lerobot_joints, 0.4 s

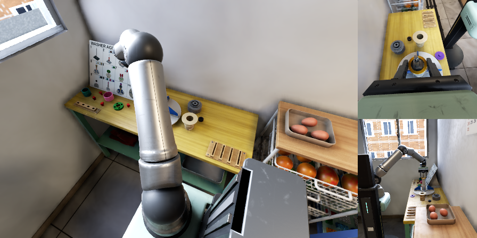R joints 59 45 20 77 -41 99 -31, 309 -445 194, -71 1 -70, 0 100 1, 49. Torso joints 426. Camera -37 80 712, 25 -58 -77, -92 -40 0
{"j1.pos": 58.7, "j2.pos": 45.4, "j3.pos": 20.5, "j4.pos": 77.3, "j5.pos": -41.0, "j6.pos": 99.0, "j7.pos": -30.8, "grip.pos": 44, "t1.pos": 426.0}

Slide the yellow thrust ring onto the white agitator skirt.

{"j1.pos": 58.4, "j2.pos": 46.9, "j3.pos": 20.0, "j4.pos": 78.0, "j5.pos": -41.1, "j6.pos": 97.2, "j7.pos": -29.7, "grip.pos": 40, "t1.pos": 426.0}
